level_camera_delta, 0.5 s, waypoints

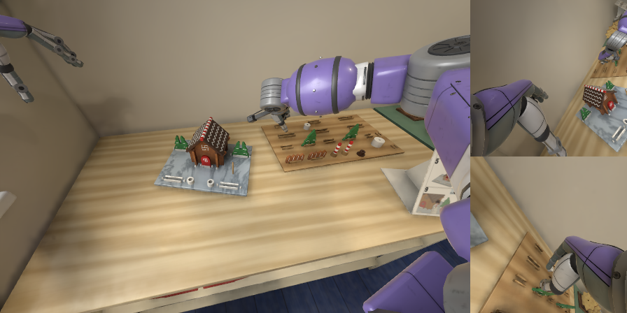R 183 376 535, 51 86 4, -2 -4 100, 13, tips 15 27 124, 15 66 126, 7 43 74, -10 41 66. L -376 138 364, 11 97 24, -40 26 -88, 96, tips 15 12 123, 21 -106 124, 4 -106 125, -13 -107 122. Base. Camera 512, 0 71 70, 100 0 0

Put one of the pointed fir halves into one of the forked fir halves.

R636497530498481485500t501500500i500500500m500500499r500500500 L500500500 B500500500
